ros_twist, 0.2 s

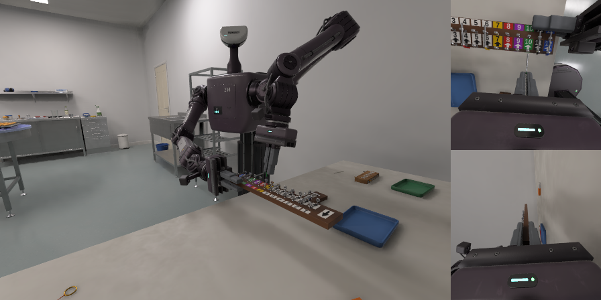R 467 383 84, 17 99 0, -5 1 -100, 12. L 368 416 106, 21 -3 -98, -17 -99 -1, 2. Camera 849 722 295, -69 -69 -23, -70 71 -2

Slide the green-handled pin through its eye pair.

right_twist: {linear: {x: -0.002, y: -0.001, z: 0.001}, angular: {x: 0.00, y: 0.00, z: 0.00}}
right_gripper: {position: 0.000}
left_twist: {linear: {x: 0.001, y: 0.000, z: -0.001}, angular: {x: -0.04, y: -0.13, z: 0.00}}
left_gripper: {position: 0.004}
